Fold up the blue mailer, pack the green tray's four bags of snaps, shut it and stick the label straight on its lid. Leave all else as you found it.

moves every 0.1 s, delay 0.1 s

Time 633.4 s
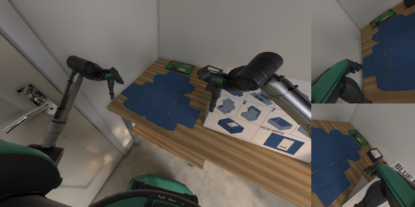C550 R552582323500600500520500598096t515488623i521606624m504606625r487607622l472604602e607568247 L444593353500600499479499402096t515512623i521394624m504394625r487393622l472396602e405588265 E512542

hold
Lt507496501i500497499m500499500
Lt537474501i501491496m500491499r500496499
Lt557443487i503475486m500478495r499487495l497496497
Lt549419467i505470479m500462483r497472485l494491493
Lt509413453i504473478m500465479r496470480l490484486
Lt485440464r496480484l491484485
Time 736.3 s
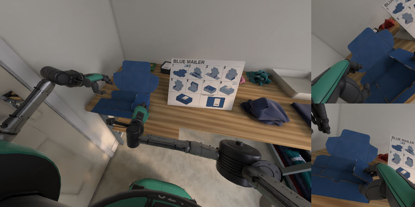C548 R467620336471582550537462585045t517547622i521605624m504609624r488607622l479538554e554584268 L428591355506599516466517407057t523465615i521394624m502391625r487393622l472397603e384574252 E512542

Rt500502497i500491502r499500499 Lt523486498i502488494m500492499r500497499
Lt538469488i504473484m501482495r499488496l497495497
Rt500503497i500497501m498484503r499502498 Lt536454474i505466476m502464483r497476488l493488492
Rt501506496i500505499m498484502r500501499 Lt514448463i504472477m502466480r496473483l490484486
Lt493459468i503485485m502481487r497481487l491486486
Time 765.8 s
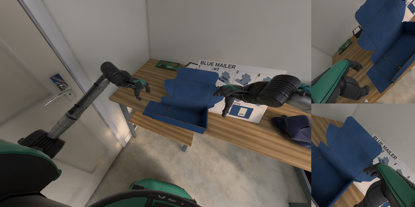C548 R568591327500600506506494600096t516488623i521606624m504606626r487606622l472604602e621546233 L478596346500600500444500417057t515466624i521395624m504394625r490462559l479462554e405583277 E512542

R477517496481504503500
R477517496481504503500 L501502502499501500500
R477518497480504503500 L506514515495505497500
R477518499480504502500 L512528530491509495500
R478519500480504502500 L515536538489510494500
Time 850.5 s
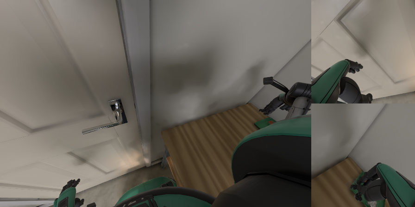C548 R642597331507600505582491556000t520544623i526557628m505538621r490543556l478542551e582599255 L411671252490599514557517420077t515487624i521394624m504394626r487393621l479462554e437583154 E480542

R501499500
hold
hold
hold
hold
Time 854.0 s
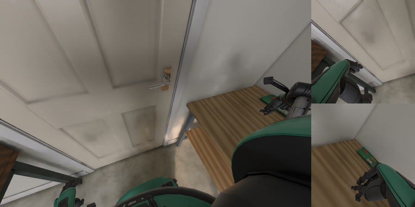C548 R642596331507600505582491556000t518544622i526557627m505535619r490543556l478542551e582598255 L411671252490598514557517420077t515487624i521394624m504394626r487393621l479462554e437583154 E480542

B477541500
B479537500
B481534501
B483530501
B485526500
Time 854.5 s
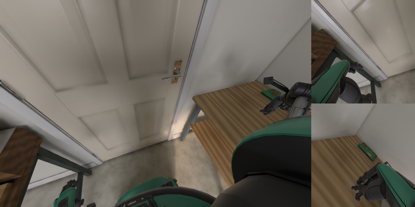C548 R642596331507600505582491556000t518546622i527557628m505535619r490543556l478542551e582598256 L411671252490598514557517420077t515487624i521394624m504394626r487393621l479462554e437583154 E480542

B488522500
B490517500
B493512500
B496507500
hold
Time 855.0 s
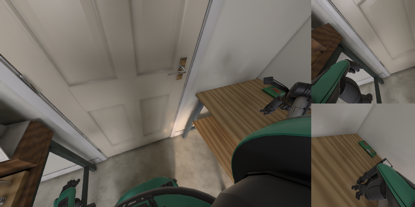C548 R642596331508600505582491556000t517548621i527558628m505535619r490543556l478542551e583599256 L411671252490598514557517420077t515487624i521394624m504394626r487393621l479462554e437583154 E480542

hold
Rt505533477
Rt504529479
Rt505532478
Ri490472486
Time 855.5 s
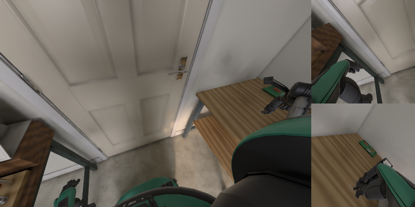C548 R642597331507600505582491556000t517551620i525553626m505536619r490543556l478542551e582598255 L411671252490599514557517420077t515487624i521394624m504394626r487393621l479462554e436583154 E480542

hold
hold
Rt505533477
hold
hold
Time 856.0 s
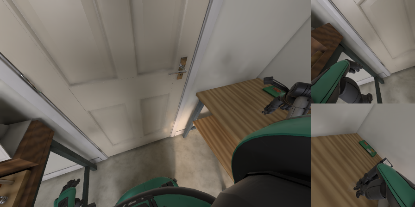C548 R642596331507600505582491556000t516550621i525551626m505536619r490543556l478542551e582598255 L411671252490599514557517420077t515487624i521394624m504394626r487393621l479462554e437583154 E480542

hold
hold
hold
hold
Ri490474486
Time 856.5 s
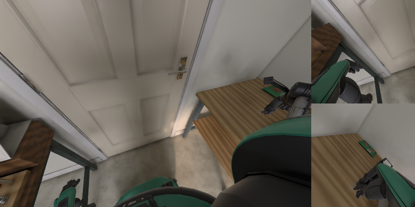C548 R642596331507600505582491556000t515550621i525551626m505535619r490543556l478542551e582598255 L411671252490599514557517420077t515487624i521394624m504394626r487393621l479462554e437583154 E480542

hold
hold
Rt507534477
hold
R494503485
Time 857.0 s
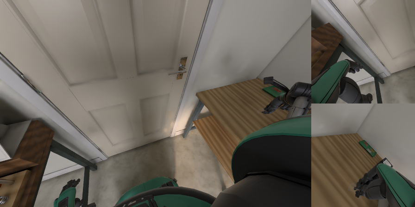C548 R642596331507600505582491556000t515550621i525550626m505535619r490543556l478542551e582598255 L411671252490599514557517420077t515487624i521394624m504394626r487393621l479462554e437583154 E480542

R486508465500501499500
R483511451500502499500
R485510447501502499500
R492509446
R500509445500502500500
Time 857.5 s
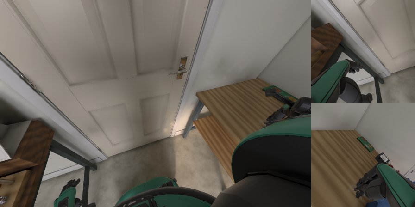C548 R637600314509599506583489555000t515551621i525550626m505535619r490543556l478542551e572603242 L411671252490599514557517420077t515487624i521394624m504394626r487393621l479462554e437583154 E480542

R509507446
R516504447499502500500e489495469
R520502448e497491465
R521502449500502500500e498490468
R522503449500502500500e493497485
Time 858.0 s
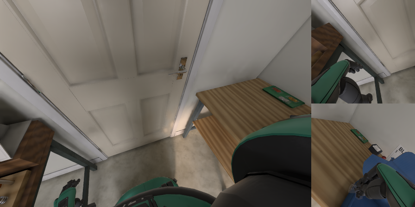C548 R641603286509599506584489553000t515551621i525550626m505535619r490543556l478542551e563602223 L411671252490599514557517420077t515487624i521394624m504394626r487393621l479462554e437583154 E480542

R521503449500502500500e490504507
R521504449e493508520
R521504450499502500500e500507524
R519512457e502507526
R517523466e500506526
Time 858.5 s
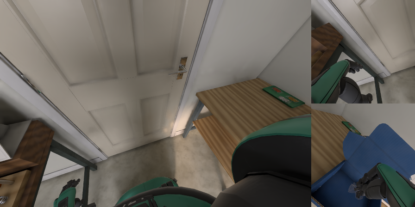C548 R652605262509599506586489550000t515551621i525550626m505535619r490543556l478542551e560603225 L411671252490599514557517420077t515487624i521394624m504394626r487393621l479462554e437583154 E480542

R514532479e497505519
R511536490e494503515
R506534497e493504519
R503527500e494503517
R501522501500501500500e494502510
